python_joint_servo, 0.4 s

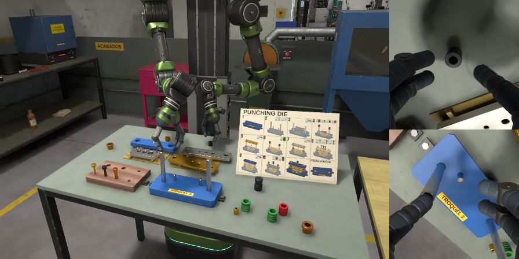R joints -34 33 75 -39 -92 -116, 620 50 1055, 3 -2 -100, -79 61 -3, 47, tips 0 -31 146, 12 33 147, -12 33 147. L joints -48 -28 127 -36 -103 -87, 248 112 935, -5 -7 -100, 61 79 -9, 40, tips 0 29 146, 12 -28 146, -12 -28 146. Torso joints 753. Base. Camera 1504 453 1540, -87 -29 -40, -31 95 -2
right.servo_j([-0.586, 0.581, 1.315, -0.683, -1.602, -2.025])
right.gripper.move(0.047)
right.move_thumb(0.000, -0.031, 0.146)
right.move_index(0.012, 0.033, 0.147)
right.move_middle(-0.012, 0.033, 0.147)
left.servo_j([-0.832, -0.483, 2.217, -0.621, -1.804, -1.527])
left.gripper.move(0.040)
left.move_thumb(0.000, 0.029, 0.146)
left.move_index(0.012, -0.028, 0.146)
left.move_middle(-0.012, -0.028, 0.146)
torso.move(0.753)
base.move(0.000, 0.000, 0.000)

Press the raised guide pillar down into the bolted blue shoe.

right.servo_j([-0.575, 0.589, 1.316, -0.650, -1.622, -2.041])
right.gripper.move(0.049)
right.move_thumb(0.000, -0.033, 0.147)
right.move_index(0.012, 0.033, 0.146)
left.servo_j([-0.834, -0.484, 2.219, -0.622, -1.806, -1.525])
left.move_thumb(0.000, 0.029, 0.145)
